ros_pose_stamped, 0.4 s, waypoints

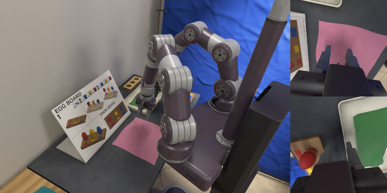R 437 -188 94, 5 1 -100, 96 27 5, 38. L 387 0 94, 6 0 -100, -96 -27 -6, 39. Base. Camera -194 656 864, 53 -60 -59, -72 -69 5
right_pose: {position: {x: 0.4365, y: -0.1880, z: 0.0937}, orientation: {x: 0.605, y: 0.796, z: 0.017, w: 0.016}}
right_gripper: {position: 0.0383}
left_pose: {position: {x: 0.3870, y: -0.0002, z: 0.0937}, orientation: {x: -0.796, y: 0.604, z: -0.023, w: 0.019}}
left_gripper: {position: 0.0387}
base: {forward: 0.0000, left: 0.0000, turn_left: 0.000}

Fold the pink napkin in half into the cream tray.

right_pose: {position: {x: 0.3582, y: -0.0498, z: 0.0693}, orientation: {x: 0.602, y: 0.798, z: -0.001, w: 0.000}}
left_pose: {position: {x: 0.3089, y: 0.1454, z: 0.0664}, orientation: {x: -0.799, y: 0.601, z: -0.005, w: 0.005}}
base: {forward: -0.0001, left: 0.0000, turn_left: 0.001}
